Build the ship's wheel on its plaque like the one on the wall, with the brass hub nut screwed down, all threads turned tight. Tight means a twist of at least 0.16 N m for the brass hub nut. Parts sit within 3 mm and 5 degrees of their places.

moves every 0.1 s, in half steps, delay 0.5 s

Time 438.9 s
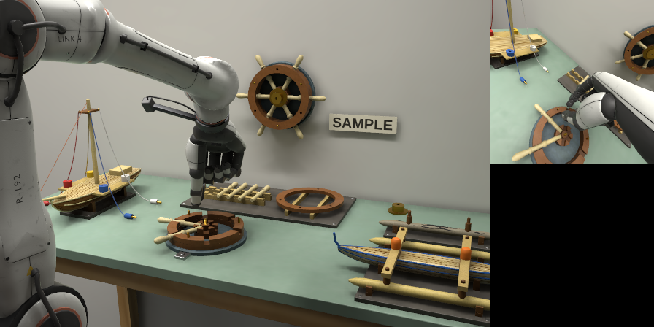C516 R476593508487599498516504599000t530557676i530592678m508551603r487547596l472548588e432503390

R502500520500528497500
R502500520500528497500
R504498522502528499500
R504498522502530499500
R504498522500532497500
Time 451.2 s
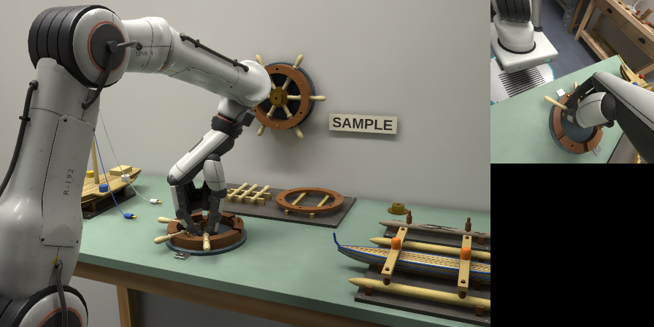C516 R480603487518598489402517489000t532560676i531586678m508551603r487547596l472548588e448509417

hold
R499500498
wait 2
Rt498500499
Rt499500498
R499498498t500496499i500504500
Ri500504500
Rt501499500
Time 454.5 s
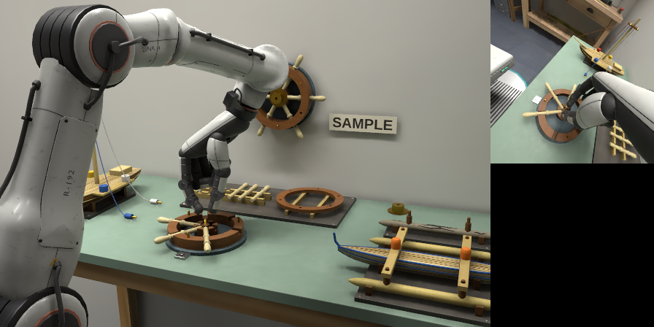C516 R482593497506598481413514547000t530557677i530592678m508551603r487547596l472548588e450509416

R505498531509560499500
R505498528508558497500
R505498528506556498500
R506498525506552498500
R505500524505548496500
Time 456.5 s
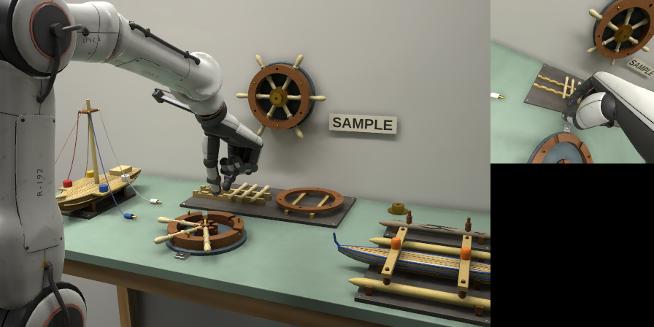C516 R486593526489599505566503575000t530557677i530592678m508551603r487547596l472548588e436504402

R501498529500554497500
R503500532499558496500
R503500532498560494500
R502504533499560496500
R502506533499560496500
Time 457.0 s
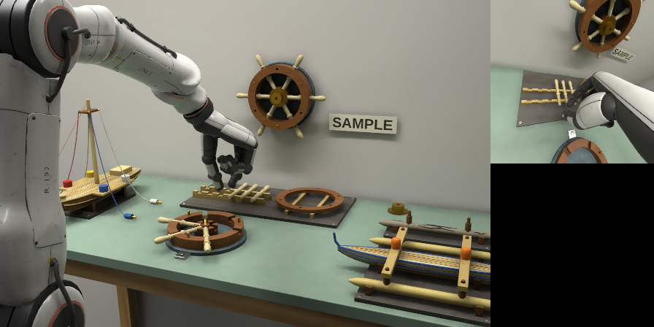C516 R487593531494599509587501550000t530557677i530592678m508551603r487547596l472548588e436505407

R502510530498556497500
R501514529498552497500
R501516522498542497500
R501514514497530500500
R500508507498514501500
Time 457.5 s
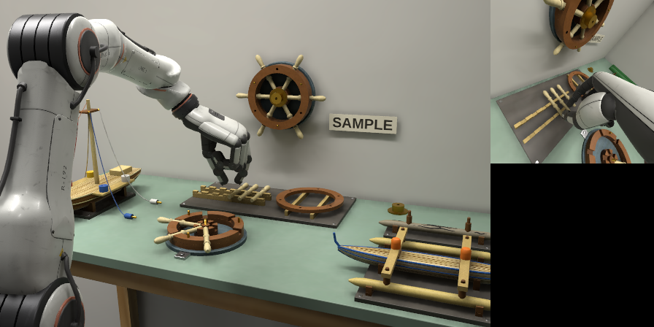C516 R488594540503599511600497497000t530557677i530592678m508551603r487547596l472548588e437511426

hold
hold
hold
hold
hold
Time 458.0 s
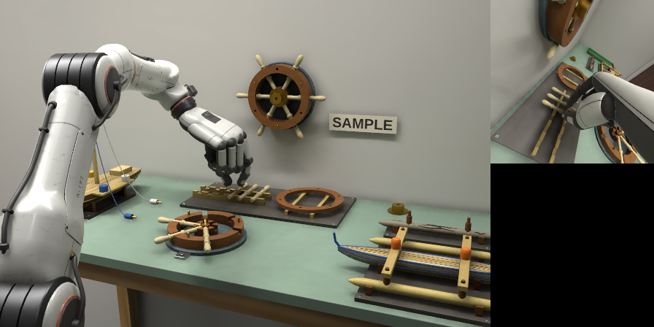C516 R489597547509599507591494459000t530557677i530592678m508551603r487547596l472548588e438525447

hold
R502498496
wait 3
Rt500497501i500498500
hold
R502498499
hold
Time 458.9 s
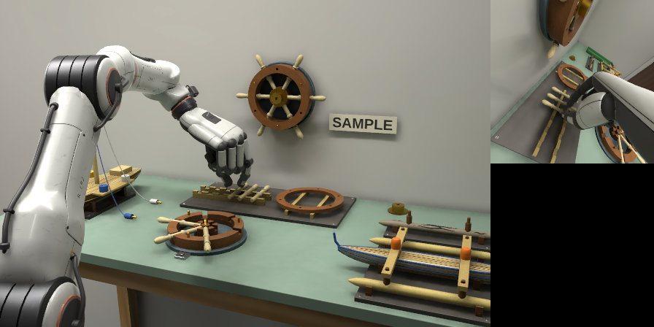C516 R489597546509599507591494459000t530557677i530592678m508551603r487547596l472548588e438526448

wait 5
R500506500
R498512501
R498518501
R499516498
R500514497
R500510497
R502510499
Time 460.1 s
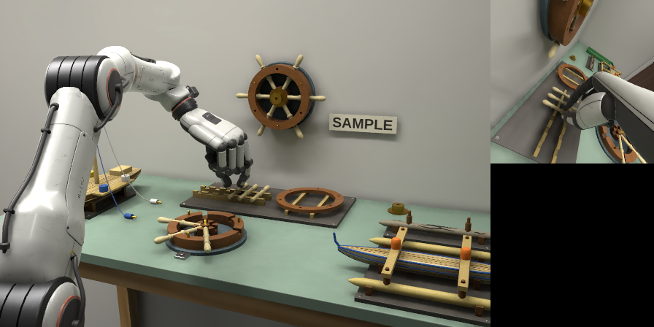C516 R489598547509599507591495459000t530555677i530590678m508551603r487547596l472548588e438526448

R502508499
R500504497
R500500497
hold
hold
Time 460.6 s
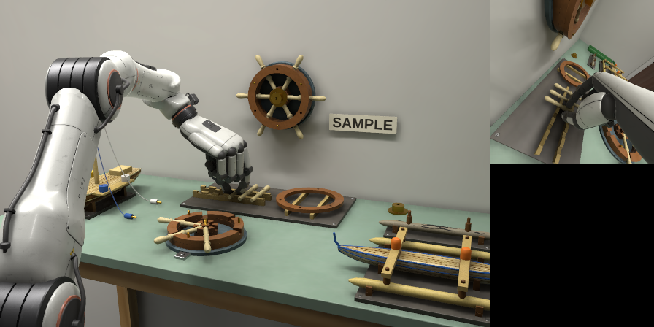C516 R489603547509599507591494460000t530555677i530590678m508551603r487547596l472548588e438527449

Rt500505498i500494499
hold
Ri500494499
R500500497t500502499i500493498
Rt501503499
Rt501505498
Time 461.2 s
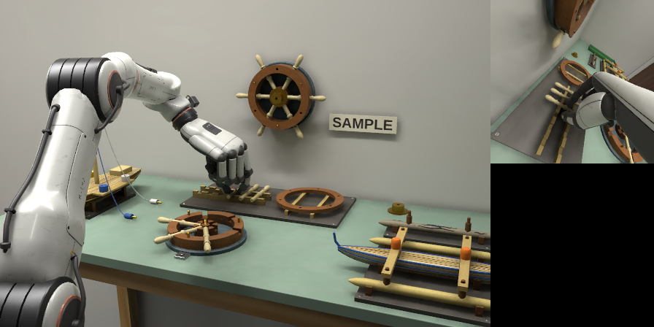C516 R489603547509599507591494459000t530555677i530590678m508551603r487547596l472548588e438527449

Rt501506498
Rt501507498
Rt501508498
Rt502508498
hold
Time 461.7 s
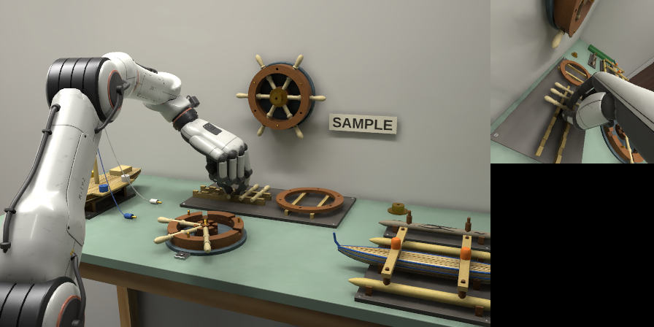C516 R489604547509599507591494459000t531558676i531586677m508551603r487547596l472548588e438527449

hold
R500476497500502500500
R500454493501508502500
R499448471502524503500
R498458450502542503500
R499476437502552503500
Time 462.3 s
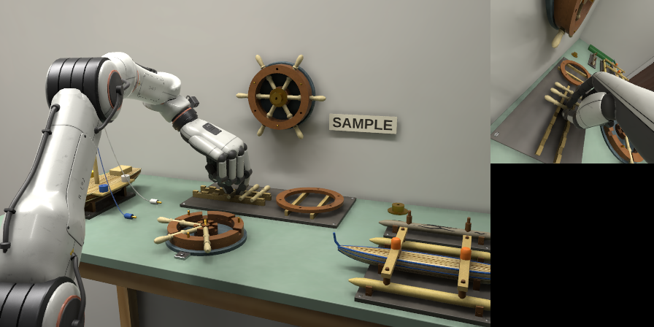C516 R489604547509599507591494459000t531560676i531587678m508551603r487547596l472548588e438527449

R497492431501558504500
R497500428501560504500
R496502426504562505500
R498500425504560505500
R497500424501560504500
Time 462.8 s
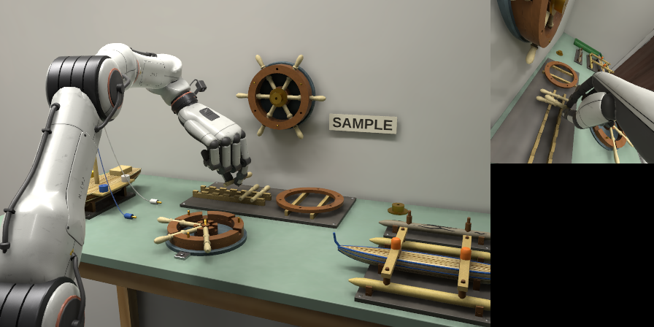C516 R489593540509599508580497440000t532560676i531587678m508551603r487547596l472548588e439526448

R497502424501560504500
R495502425502562503500
R497500424502562503500
R497500424501560502500
R496504426503558500500
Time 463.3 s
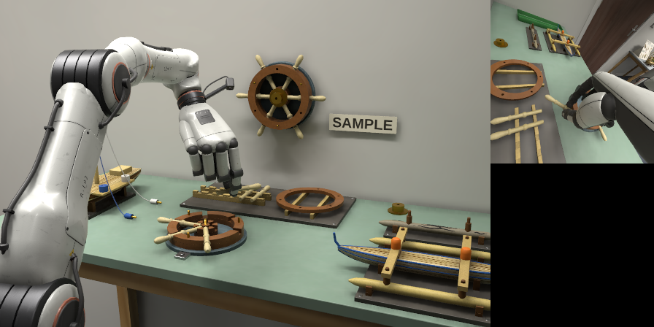C516 R488593521510599507537503407000t532560676i531587678m508551603r487547596l472548588e442524445

R496510436503552500500
R497518455501536502500
R499524474500520503500
R499516488498510501500
hold
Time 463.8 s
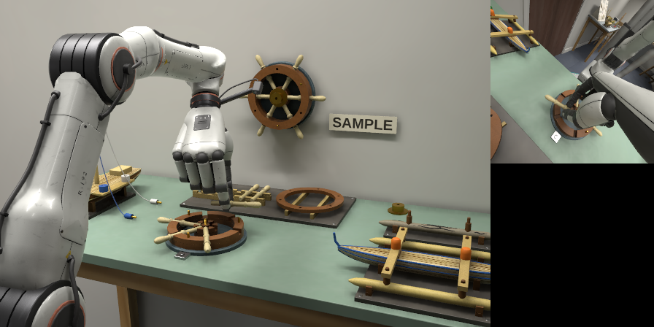C516 R487593502512599505482508402000t532560676i531587678m508551603r487547596l472548588e446518436

hold
hold
R499508496499494498500
R498518494500490497500
R498520494
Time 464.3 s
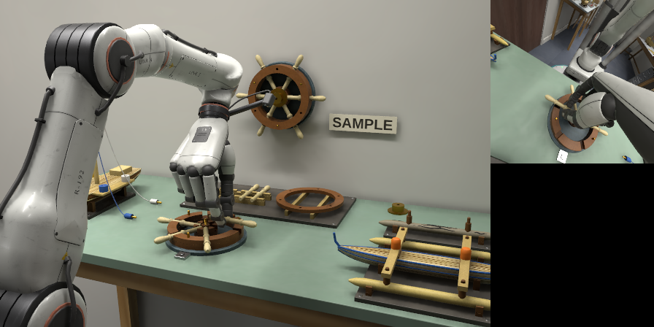C516 R486598494513599503459509409000t532560676i531587678m508551603r487547596l472548588e448515430

R500514497
R500510497500500500500
R500508497
R500504497
R500502497
hold
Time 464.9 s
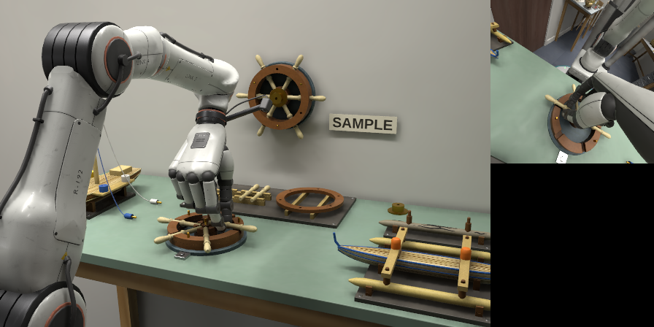C516 R486601493514599504463509408000t532560676i531587678m508551603r487547596l472548588e447514429

hold
hold
Rt497495501i500504500
Rt498492501i499504500
Rt500491501i499504500
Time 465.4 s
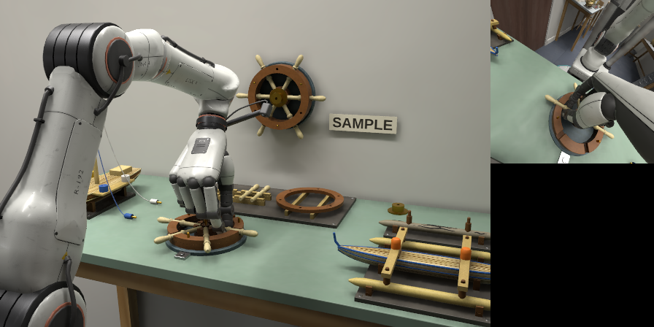C516 R486603493514599504463509408000t532560676i531587678m508551603r487547596l472548588e447514430

Rt500497501i500504500
Rt500503500i501504500
Rt500505499i502504500
Rt500504499i502505501
Ri503506501
hold
Ri502506502
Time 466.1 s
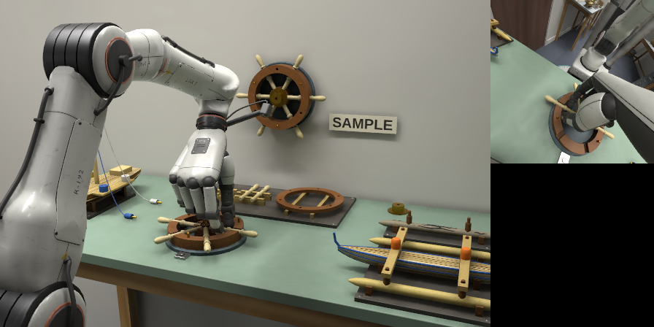C516 R486603493514599504463509408000t530552677i530590677m508551603r487547596l472548588e447514430

Ri500504501
Ri499504501
R502500496i499504501
R500500500
R498494501
R498478501500498500500i500503501
R501460504500492500500i499502501
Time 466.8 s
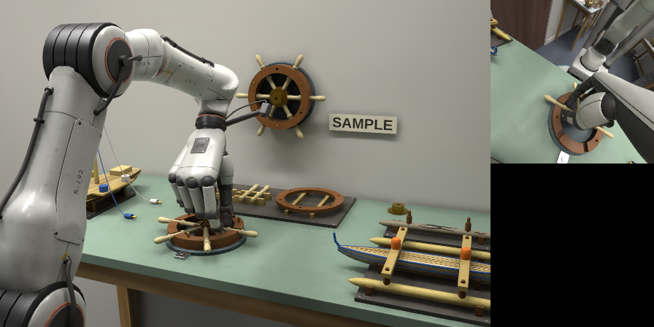C516 R486603493514599504463509408000t530557676i532591677m508551603r487547596l472548588e447514430

R504454522498478501500
R508462539496464501500
R511478553496454501500
R513492562496446501500
R512498565496442498500
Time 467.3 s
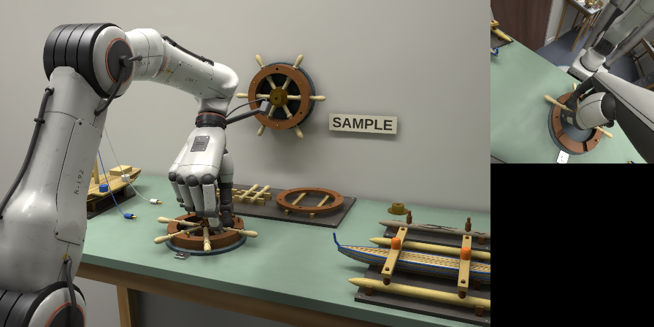C516 R486600494514599504464509407000t530557676i531595678m508551603r487547596l472548588e447514430

R512500565496440498500
R514498564496440498500
R514498564498442497500
R513498567498442497500
R512498565498442497500
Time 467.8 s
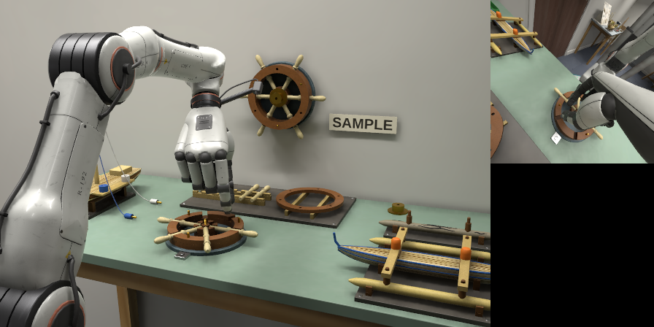C516 R488593505511599505497505400000t530557676i530596679m508551603r487547596l472548588e446519437

R513498567498440494500
R512498565499442496500
R512504561499446496500
R513508555501450494500
R508512541502460496500
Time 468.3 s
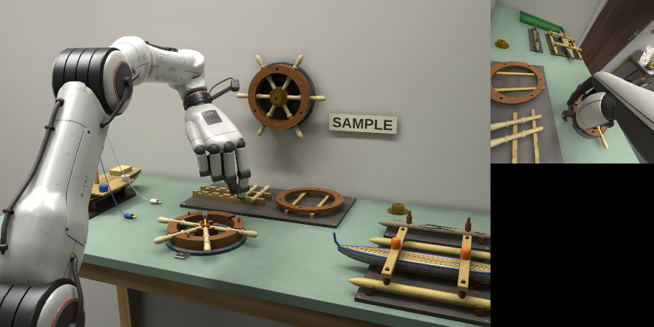C516 R492593524508600505553500415000t530557676i530596679m508551603r487547596l472548588e442525446

R504514529503472498500
R502510516503486498500
hold
hold
hold
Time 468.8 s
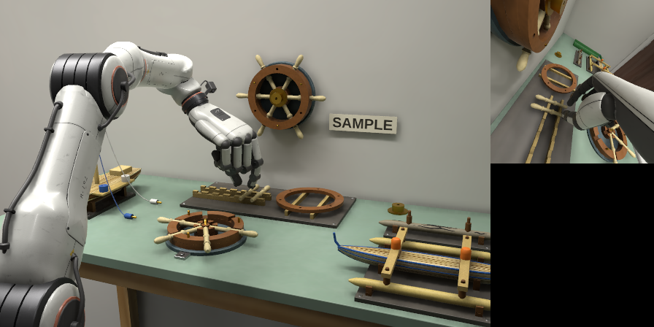C516 R495594539508600505585496448000t530557676i530596679m508551603r487547596l472548588e441525447

Rt500497501i500495500
Ri500494499
hold
hold
Ri500499500
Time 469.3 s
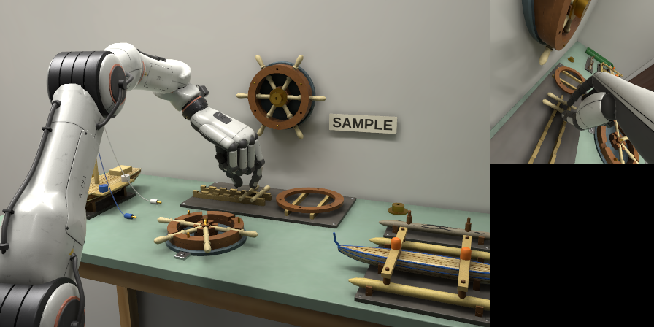C516 R496597544509599507591495459000t530557676i530596679m508551603r487547596l472548588e440524446

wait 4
R502506499500498500500
R502514499
R502518499
R500516497
R500516497
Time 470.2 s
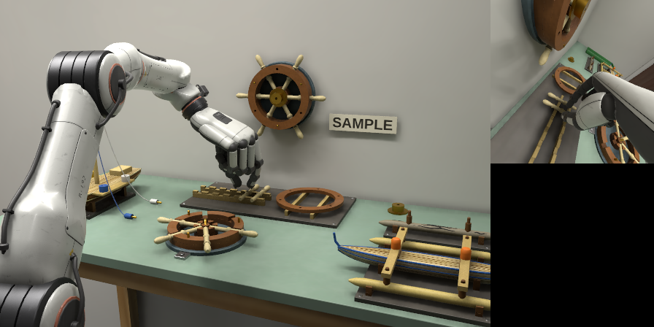C516 R496597544509599508591495459000t530554677i530590678m508551603r487547596l472548588e440524446

R500512497
R502510499
R500506497
R500504497
hold
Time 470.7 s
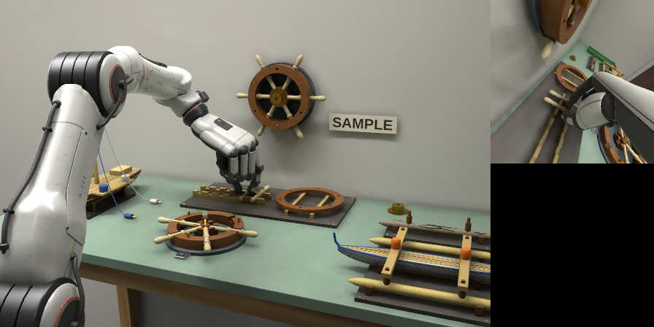C516 R496601544509599507591495460000t530554677i530590678m508551603r487547596l472548588e440525446

R499500498
hold
Rt499500500
R502498499
Rt500506498i500496500
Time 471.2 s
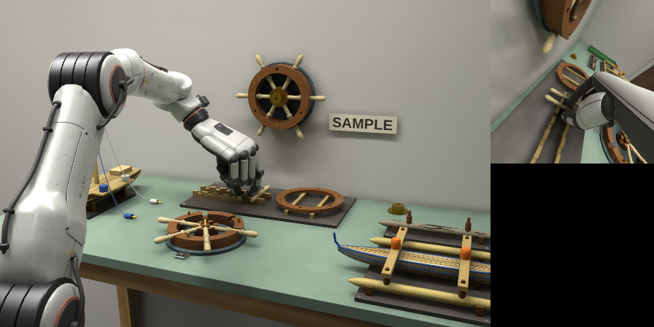C516 R496603544509599508591495460000t530554677i530590678m508551603r487547596l472548588e440525447

Rt501510497i501493499
Rt501506498i501493498
Ri500491497
Ri500492497
Rt501503499i500492497
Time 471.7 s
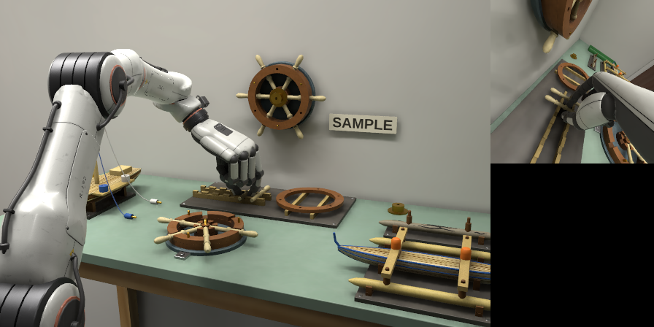C516 R496603544509599508591495460000t530554677i530590678m508551603r487547596l472548588e440525447

Rt501504498
Rt501505498i499492498
Rt501507498
Rt502508498
hold
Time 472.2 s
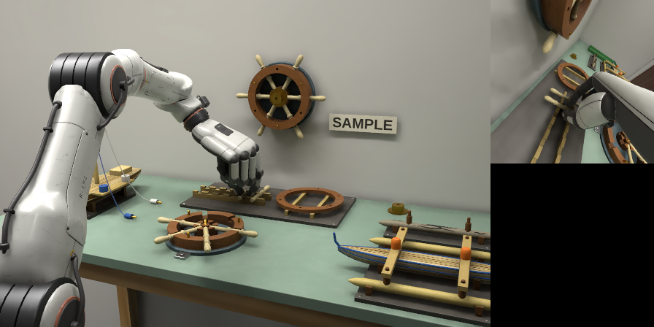C516 R496603544509599508591495460000t531559676i531586677m508551603r487547596l472548588e440525447

hold
hold
R500498497
R500494497
R500480497
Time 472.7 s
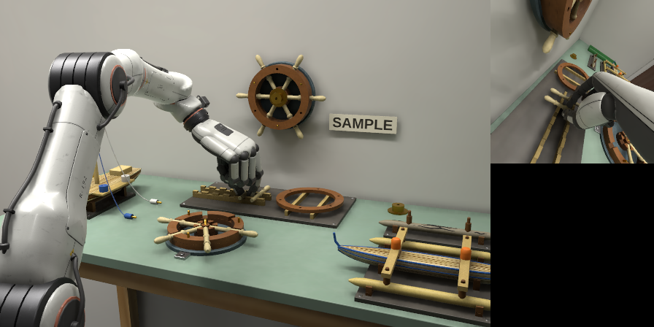C516 R496603544509599508591495460000t532560676i531586678m508551603r487547596l472548588e440525447

R500462493500502500500
R492452469501512502500t498501499
R485454442504520505500t497501499
R478468415505530506500t499502499
R474488398503536508500t501506498
R471500391503538508500t502510497i500493498
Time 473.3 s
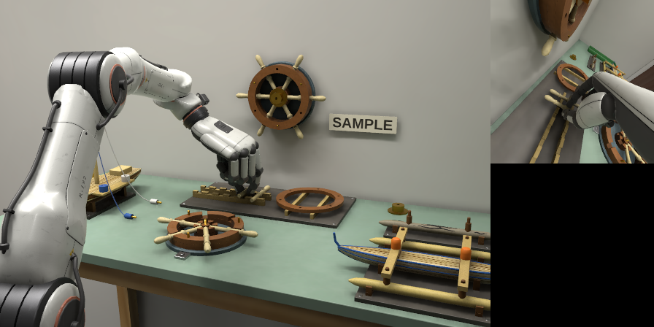C516 R496599543509599508591495459000t532560676i531586678m508551603r487547596l472548588e440524446

R471500388503538508500t502513496
R472502397503536508500
R476508412502532506500
R484518440501522504500t499502499
R493524466498512504500t499502499
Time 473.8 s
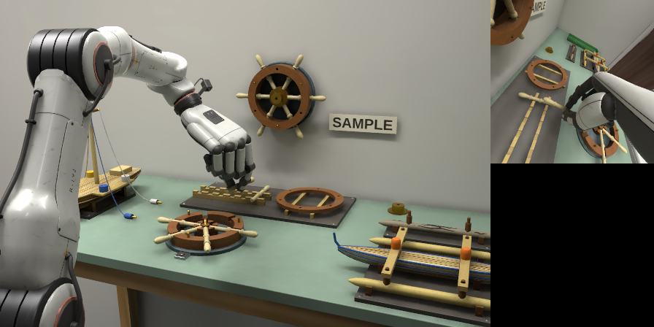C516 R490593524506599510579501439000t531557676i531583677m508551603r487547596l472548588e439516435

R498518484497506502500t501503499
Rt501508498
Rt502511497
Rt502513496
R499500498
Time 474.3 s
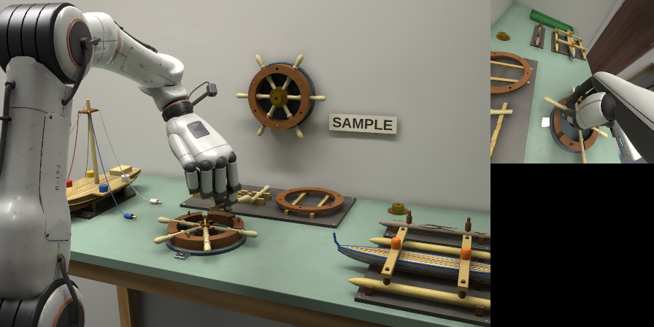C516 R484596503505599513560508421000t531558676i532584678m508551603r487547596l472548588e437508419

R499508496502504499500
R501516494502508499500
R501518494502506499500
R500514497
R500510497
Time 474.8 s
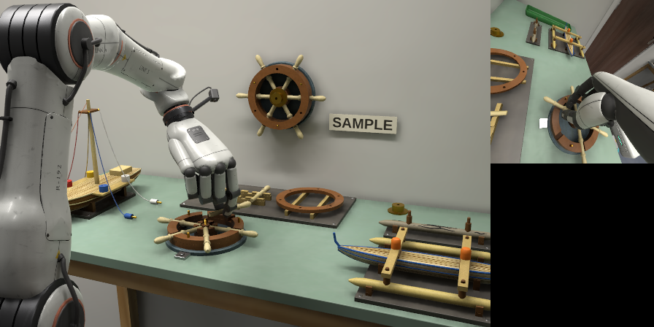C516 R484597502504599512559507420000t532558676i532584678m508551603r487547596l472548588e437508419

R500508497
R502506499
hold
R500502497
Rt498503499
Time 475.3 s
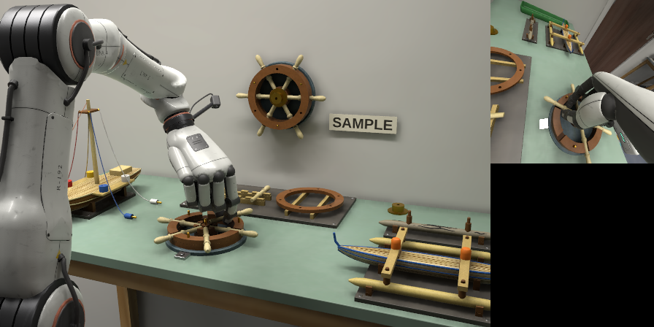C516 R484601501506599513556507417000t532559676i532585678m508551603r487547596l472548588e437509420

Rt499504498
Rt501505497
Rt502501499i500504500
Rt501499500
Rt501497502
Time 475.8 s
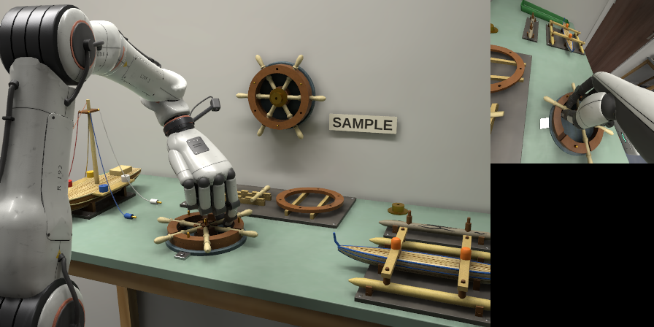C516 R484603501506599513556507418000t531558676i532585678m508551603r487547596l472548588e437509420

Rt501498502i500504500
Rt501498502
Rt499500500i500502500
hold
Rt499499499i499500501
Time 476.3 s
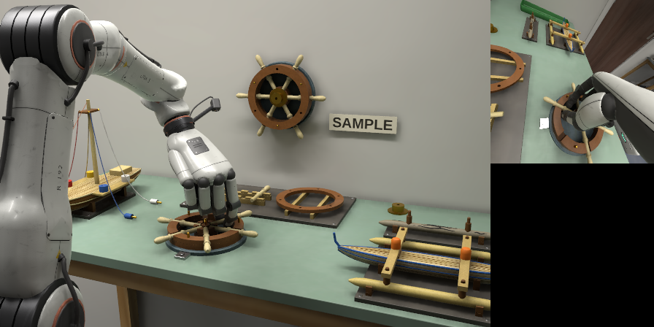C516 R484603501506599513556507417000t532555676i532587678m508551603r487547596l472548588e437509420

Rt500500499i499499501
hold
Ri499500500
Rt499500501
hold
hold
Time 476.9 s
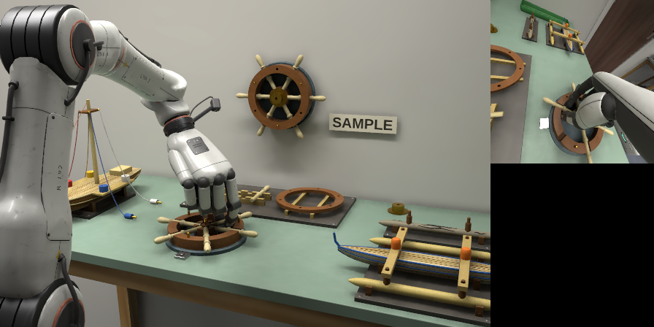C516 R484603501506599513556507417000t531554677i532590678m508551603r487547596l472548588e437509420

R498498497t499501500
R498492497
R499474498
R504456509499496498500
R522454544496482498500
R540466582493466497500
R552484606491458494500
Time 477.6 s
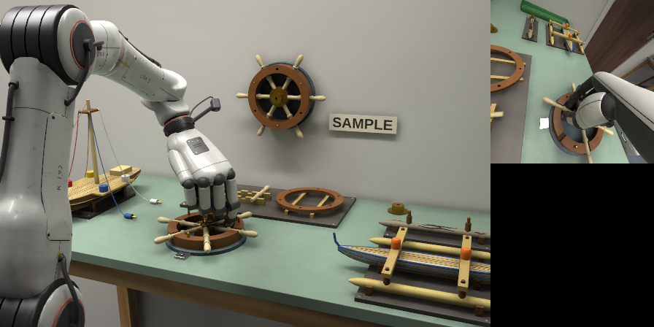C516 R484603501506599513556507417000t530554678i530590678m508551603r487547596l472548588e437509420

R554494616494454492500
R553502615496454491500
R548506601497458492500
R538512576500468493500
R525516549503478493500
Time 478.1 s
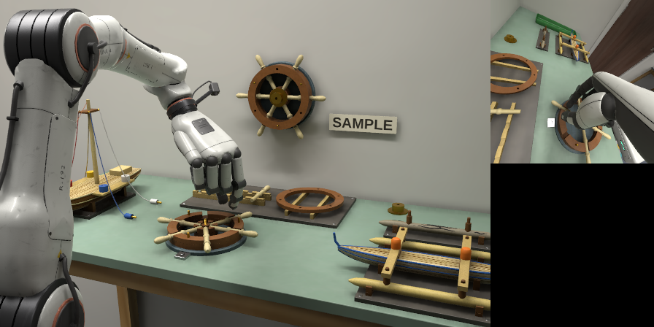C516 R488594510505599511566504425000t530555678i530590678m508551603r487547596l472548588e438511425

R512512523
R505504506503496498500
hold
hold
hold
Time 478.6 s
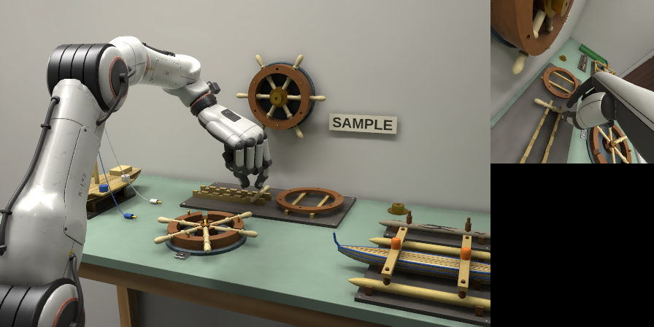C516 R501595537508600506589496455000t530555678i530590678m508551603r487547596l472548588e442523443

R500500500
hold
hold
hold
hold
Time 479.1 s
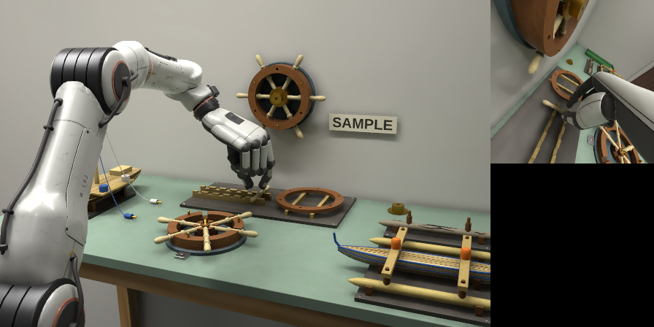C516 R503597540509599507591494459000t530555678i530590678m508551603r487547596l472548588e442523444

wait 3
R500506497
R500516497501500502500
R500520497
R502516499
R502514499
R500512497
R500510497
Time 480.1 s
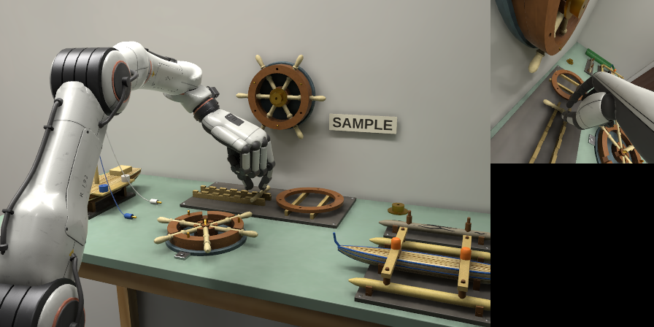C516 R503598541509599507591495459000t530555678i530590678m508551603r487547596l472548588e442523444

R499506498
R499504498
hold
R502500499
hold
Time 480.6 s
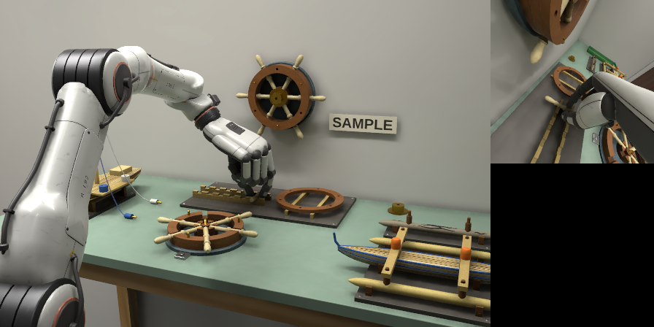C516 R503603541509599508591495459000t530555678i530590678m508551603r487547596l472548588e443524445

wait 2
Rt500505498i500493498
hold
Ri500493498
Rt501503499i501494499
R499498498t501504499i501494499
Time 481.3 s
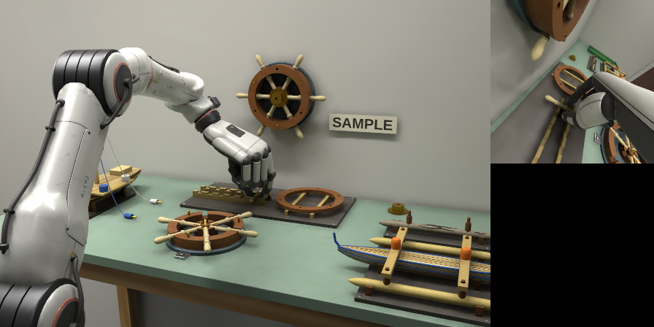C516 R503604541509599508591495459000t530555678i530590678m508551603r487547596l472548588e443524445

Rt501505498
Rt502507497
hold
hold
hold
